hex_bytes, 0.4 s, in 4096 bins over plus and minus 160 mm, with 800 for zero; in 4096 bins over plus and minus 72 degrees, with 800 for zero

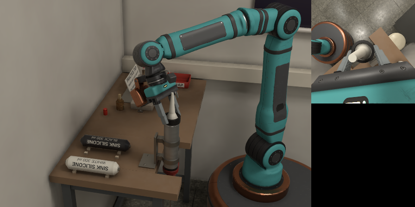R 52 693 1168, 34 89 -29, -64 -1 -77, 57. Camera 891, 0 48 88, 100 0 0

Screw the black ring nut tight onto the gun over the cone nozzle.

8037DC8035D67FEC2F8C6
